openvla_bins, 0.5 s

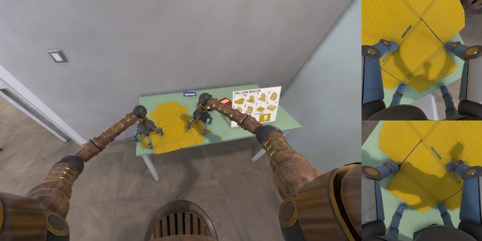R 160 41 1026, -1 66 75, -28 -72 63, 159, tips 0 -90 179, 92 0 178, 0 88 179, -91 0 178. L -243 131 948, 2 65 76, 28 72 -63, 161, tips 0 91 179, 93 1 178, -1 -89 179, -101 0 178. Base. Camera 817, 0 -66 -75

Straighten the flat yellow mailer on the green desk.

126 128 127 128 128 128 144 128 144 128 104 128 128 128 104 128 152 128 127 130 127 128 128 128 128 197 128 123 128 121 128 128 128 135 128 134 128 129 128 128 128
